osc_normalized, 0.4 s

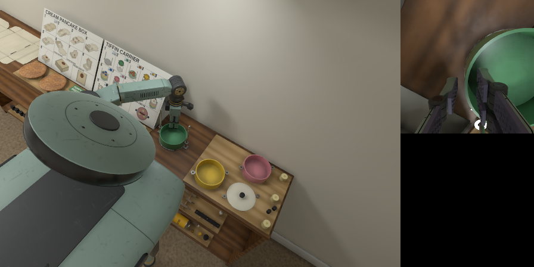R 647 136 63, -1 -1 -100, -84 -55 1, 24. Base. Camera -34 -275 1037, 57 21 -79, 52 -84 15

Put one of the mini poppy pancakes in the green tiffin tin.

[-0.130, 0.097, 0.482, 0.000, -0.005, 0.054, -0.04, 0.000, 0.000, 0.000]
